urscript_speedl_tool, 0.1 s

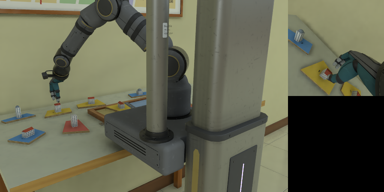R -385 309 1079, 0 100 0, -59 0 81, 30, tips 13 18 105, 18 61 106, 4 60 106. Base. Camera 378, 0 27 96, 100 0 0

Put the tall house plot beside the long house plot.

speedl(in_tool([-0.005, 0.000, 0.117, 0.00, 0.00, 0.00]), a=5)
rq_move(162)
set_thumb([0.000, 0.000, 0.000])
set_index([0.000, -0.010, 0.000])
set_middle([0.000, 0.000, 0.000])
set_base([0.000, 0.000, 0.00])
